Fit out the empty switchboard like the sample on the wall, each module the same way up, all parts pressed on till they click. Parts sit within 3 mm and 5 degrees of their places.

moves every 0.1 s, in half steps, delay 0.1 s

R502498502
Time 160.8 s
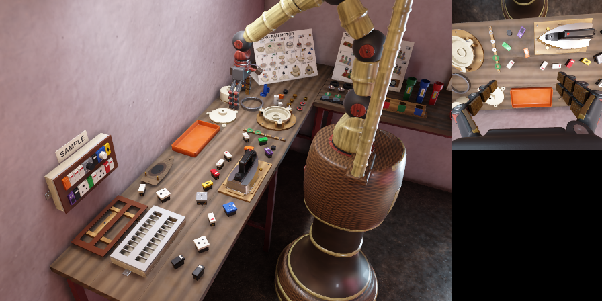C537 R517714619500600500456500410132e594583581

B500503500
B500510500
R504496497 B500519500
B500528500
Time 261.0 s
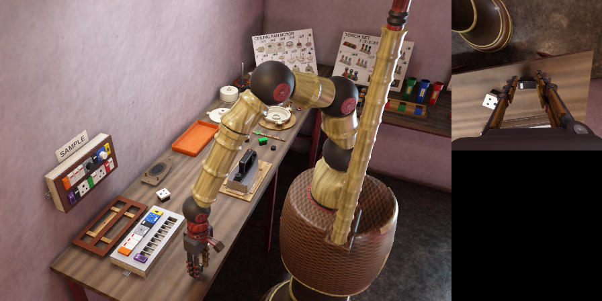C537 R477765440499600500449500414043e531606463

R431460530500428498500
R419474535502420500500
R417480535502414502500
R419478535500414502500
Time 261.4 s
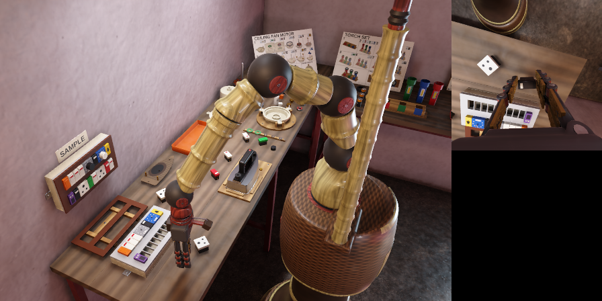C537 R464758446501600500493500400043e527606467

R421480534500414502500
R419482535500414502500
R421488534502416502500
R427492531500422502500
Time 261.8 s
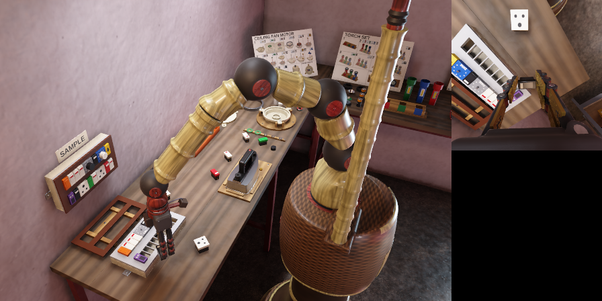C537 R443754454501600500561499420043e517612472

R440502527500434502500
R455510519500450502500
R476516511500472502500
R493518506500488502500
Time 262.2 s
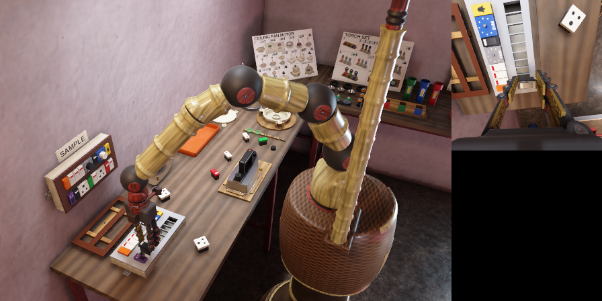C537 R432756459501600500588499452043e511617474

R502512502
hold
hold
hold
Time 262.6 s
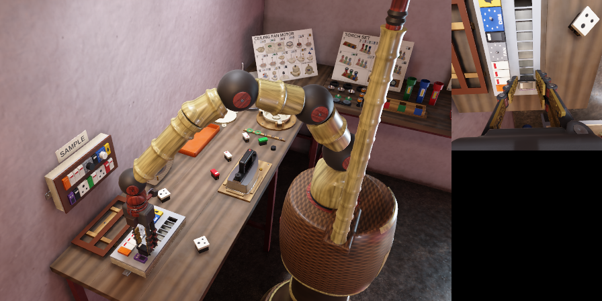C537 R430759459500600500590500456043e510620474

R502500502
R502506502
R502512502
R502514500
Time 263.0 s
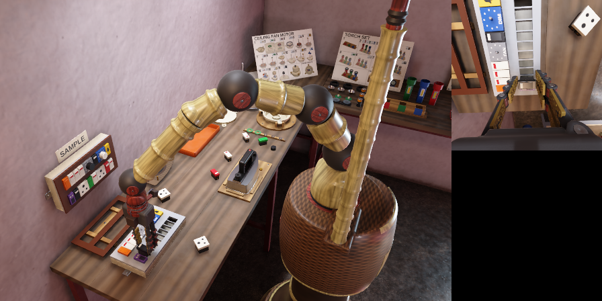C537 R430760460500600500590500456043e509620474

R502518500
R502518502
R502520500
R502522500
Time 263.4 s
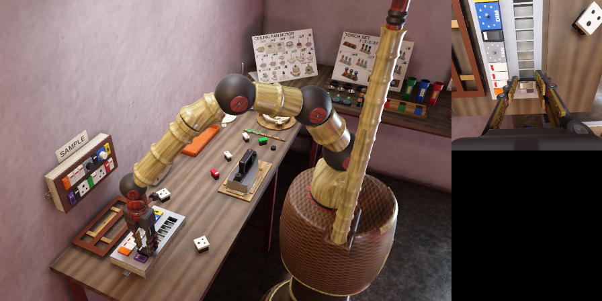C537 R430764460500600500590500456043e507623473

R502524500
R502528500
R502528500
R502522500
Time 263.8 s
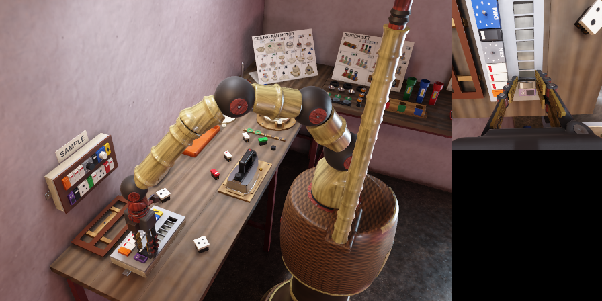C537 R430767460500600500590500456043e506625473

hold
hold
R502512500
R502502500
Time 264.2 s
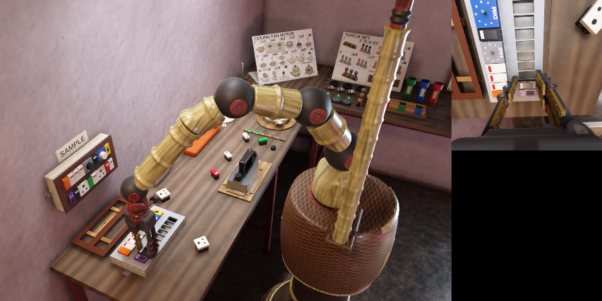C537 R430767460500600500590500457043e506626473

R502496500
R502494500
Re494496499
hold
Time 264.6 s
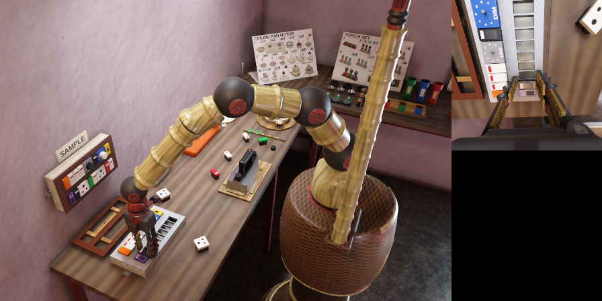C537 R430767460500600500590500457043e506625473

hold
R502494500500500500515
R502496500
hold
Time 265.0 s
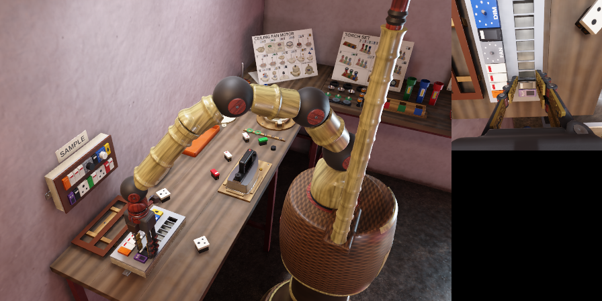C537 R430767460500600501590500457043e506624473

hold
hold
hold
hold
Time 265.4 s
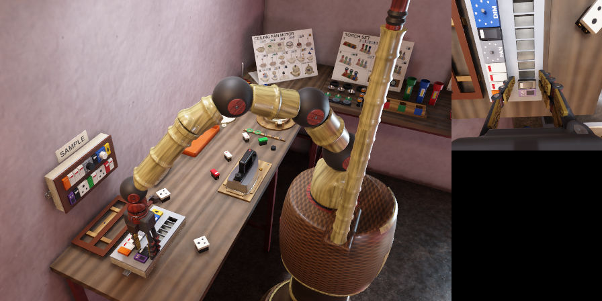C537 R430767459500600500590500457058e506624473

hold
R509476502498498502500
R522456506500492502500
R556450515500472500500
R595462524500450498500
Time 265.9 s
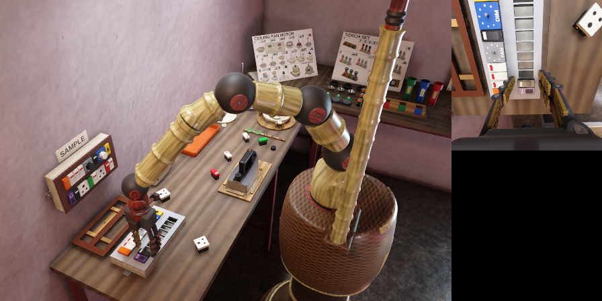C537 R432763460499600500591501459058e509620474

R619474531500436500500
R627482533500430500500
R627486531502430498500
R616490529502436498500
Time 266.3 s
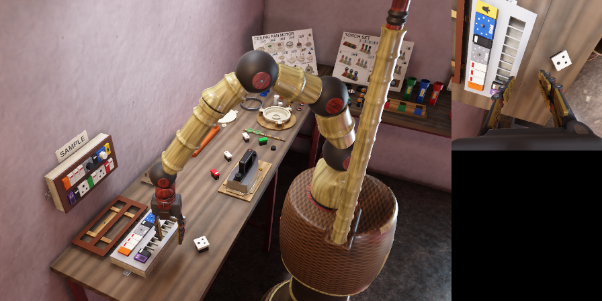C537 R455757466499600500600501502058e523606477

R595502526502448498500
R573514520500460498500
R541522512500476498500
R515524505
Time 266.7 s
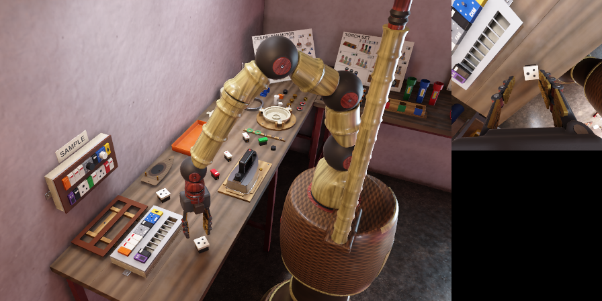C537 R475757471499600500591501541058e534600480

R504516501
hold
hold
hold
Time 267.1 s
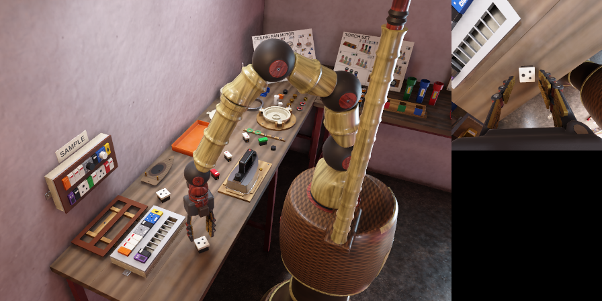C537 R477761472500600500590500544058e532601480

hold
hold
R502520502
R503540504
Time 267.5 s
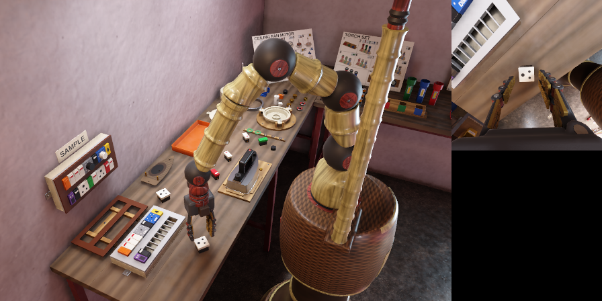C537 R477761472500600500590500544058e532601480

R503544504
R498530502500500502475
R503518504
R504506501
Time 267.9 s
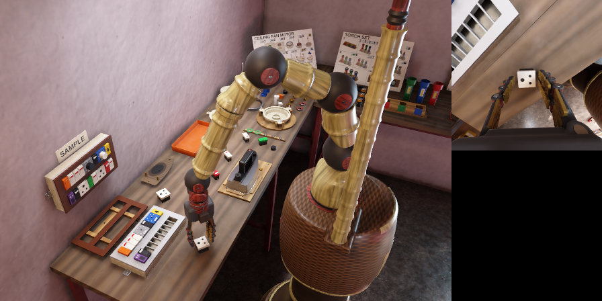C537 R477770472500600500590500544058e527607479

hold
R502498502
hold
hold
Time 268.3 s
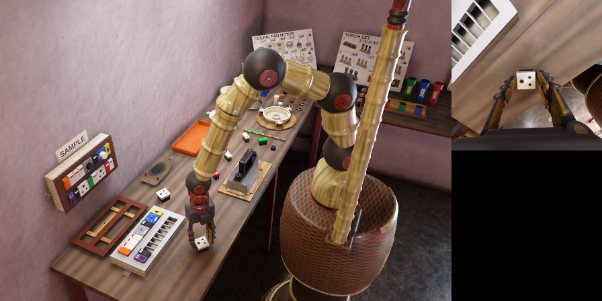C537 R477771472500600500590500544050e526608479

hold
hold
R500472500500502500500
R491446498500508500500
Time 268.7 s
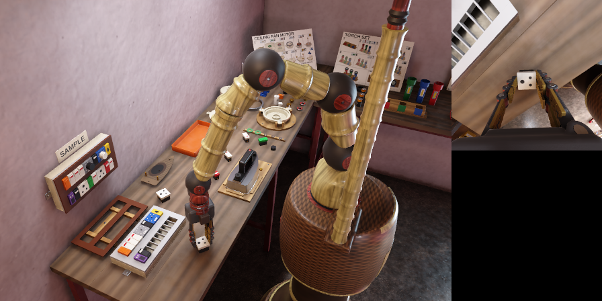C537 R477771472500600500590500544044e526608479

R462434493500524500500
R430442488500542498500
R396454482500560498500
R378468480500572500500
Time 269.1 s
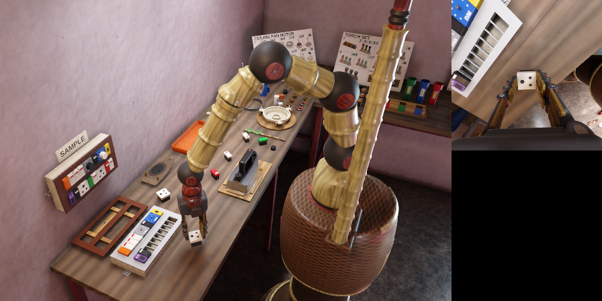C537 R469760471500600500596500528043e528603479

R376476480498572502500
R388480482499568504500
R411490485501556504500
R434504489500542502500
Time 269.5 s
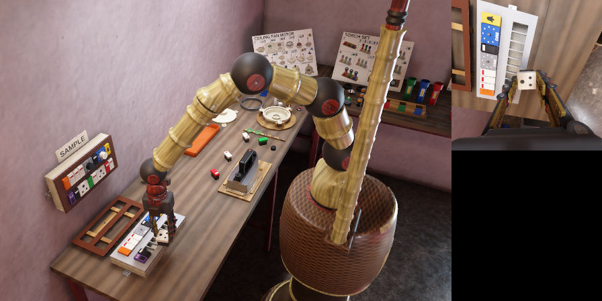C537 R443755466501600500597499476043e517611477

R464516493498524502500
R485520499498510502500
R500512502
hold
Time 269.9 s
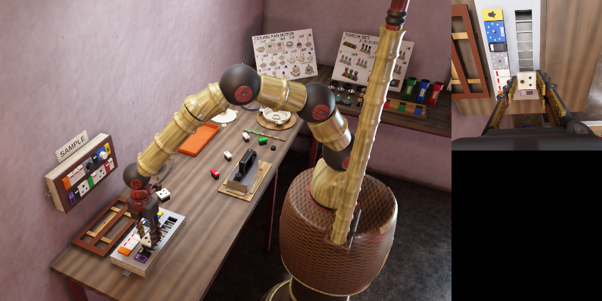C537 R433758465501600500590499456043e511617476

hold
hold
R502502500
R502508500
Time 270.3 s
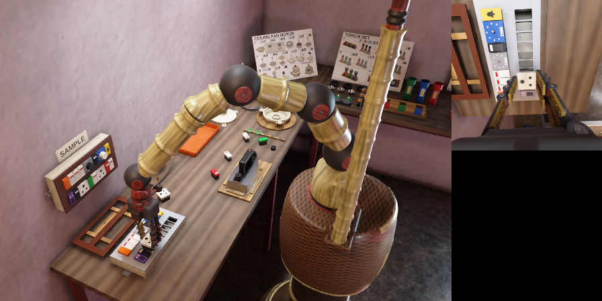C537 R433759465500600500590500456043e511618476

R502512502
R502516502
R502518502
R504520499
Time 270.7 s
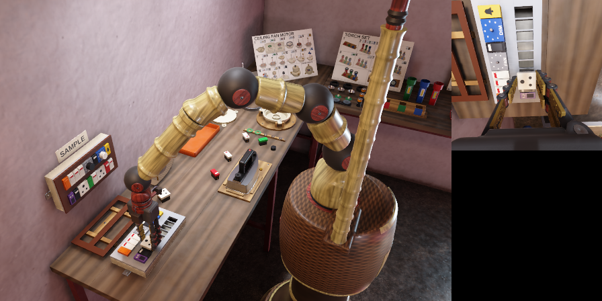C537 R433762465500600500590500456043e509620476

R502520500
R502524500
R502524500
R502528500
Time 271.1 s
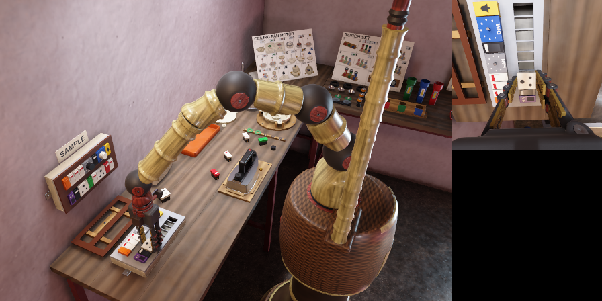C537 R433765465500600500590500456043e507622476

R502530500
R502526500
hold
hold
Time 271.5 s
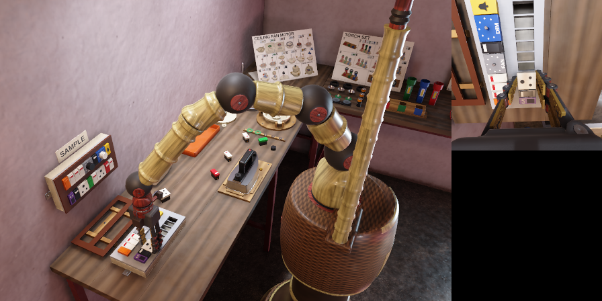C537 R433767465500600500590500457043e507623476

R502512500
R502502500
R502496500
R502494500
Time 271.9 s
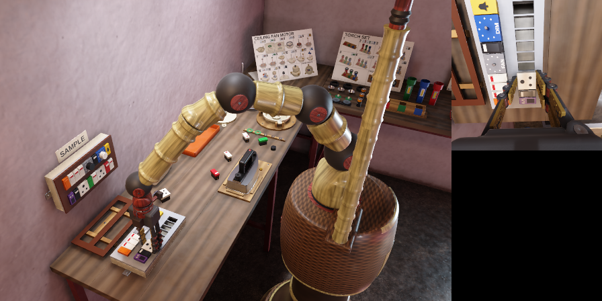C537 R433767465500600500590500457043e507623476

hold
hold
hold
R502494500500500500515
R502496500
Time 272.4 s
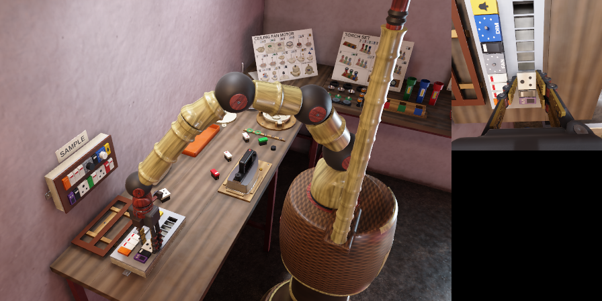C537 R433767465500600500590500457043e508622476

hold
hold
hold
hold
hold
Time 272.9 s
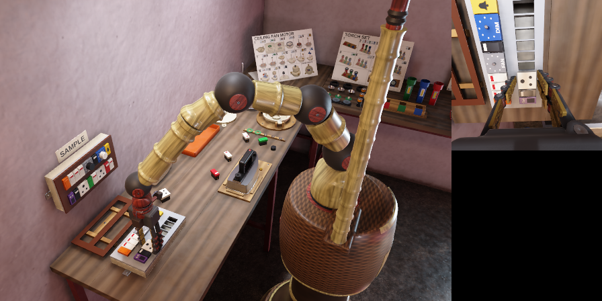C537 R432767465500600500590500457054e507622476

hold
hold
R507474505500502500500
R513454516500506500500
